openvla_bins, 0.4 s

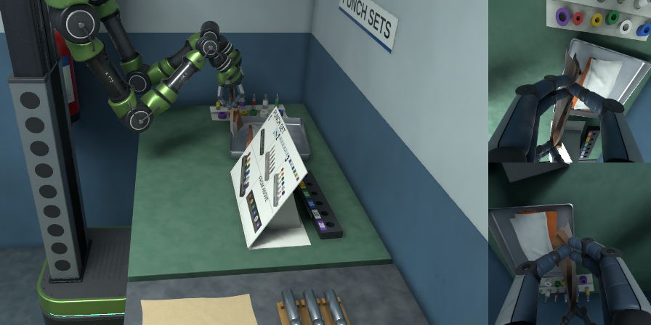R -48 -215 1832, 4 85 53, -100 6 -2, 0, tips 0 -7 143, 12 6 144, -12 6 144. L -51 -306 1984, 4 84 54, 98 -13 14, 0, tips 0 7 142, 12 -7 144, -12 -7 144. Base. Camera 1798, 4 -85 -52

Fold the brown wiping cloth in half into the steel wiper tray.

162 124 139 128 133 124 0 128 128 128 128 128 128 128 128 128 164 124 138 130 133 123 0 128 128 128 128 128 128 128 128 128 128 128 128
